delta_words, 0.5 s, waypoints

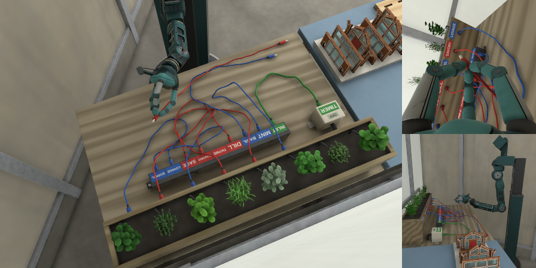R -185 915 443, -22 22 -95, 15 97 19, 7, tips 0 -15 153, 9 5 152, -9 5 152. Base. Camera 1057, -4 93 37, 100 4 0

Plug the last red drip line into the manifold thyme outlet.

R right 101 up 4 near 39 tipaway 8 ccw 25 tipright 1 close 7t500500500i488493493m513493493 B500500500
